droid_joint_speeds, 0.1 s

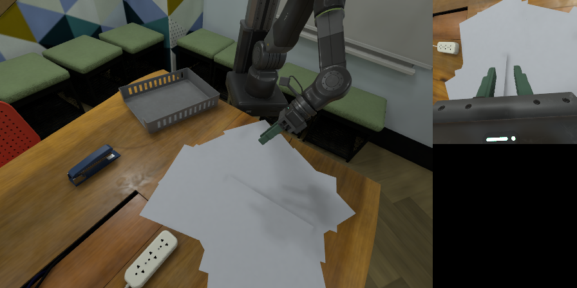R joints -3 32 99 -46 57 -21, 529 -160 925, 6 -61 -79, -78 47 -42, 30. Torso joints 368. Camera 930 -411 1370, -64 17 -74, 15 98 10

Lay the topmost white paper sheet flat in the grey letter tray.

[0.12, 0.39, -0.23, 0.16, -0.69, 0.05, 0.73, 0.000]
